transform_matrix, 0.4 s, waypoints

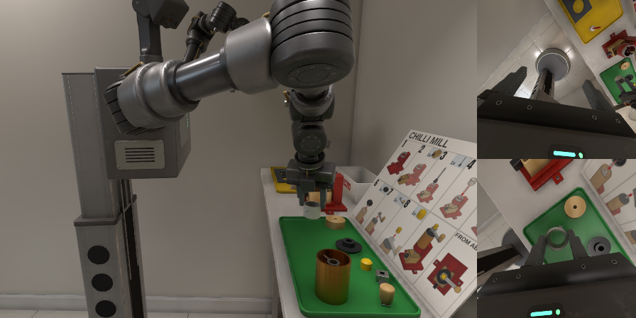R 477 -182 89, 21 37 -91, 88 -48 0, 43. L 325 238 386, 0 0 -100, 52 -85 0, 110. Camera 240 -866 364, 6 97 -22, 100 -7 -1
right matrix: 0.437 0.875 0.206 0.477 0.795 -0.483 0.366 -0.182 0.420 0.004 -0.907 0.089; gripper: 0.043
left matrix: 0.855 0.519 0.000 0.325 0.519 -0.855 0.001 0.238 0.001 -0.001 -1.000 0.386; gripper: 0.110

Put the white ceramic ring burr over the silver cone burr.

right matrix: 0.003 1.000 0.002 0.515 0.907 -0.004 0.421 -0.098 0.421 0.001 -0.907 0.213; gripper: 0.029
left matrix: 0.854 0.520 0.000 0.325 0.520 -0.854 0.002 0.239 0.001 -0.002 -1.000 0.386
